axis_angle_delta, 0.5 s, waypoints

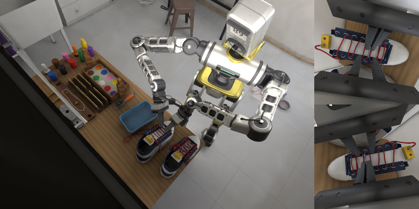R 427 -180 902, 60 46 -65, 78 -16 61, 3. L 434 -136 907, 54 -29 -79, -78 18 -60, 28. Base. Camera 824 -43 1859, -45 -20 -87, -49 87 5

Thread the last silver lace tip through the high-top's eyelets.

right position: 1.8 0.3 0.3; rotation: -0.75 0.20 -0.64 12.1; gripper: 0.0
left position: 3.3 3.5 0.5; rotation: -0.77 0.18 -0.61 16.6
base: 0.0 0.0 0.0
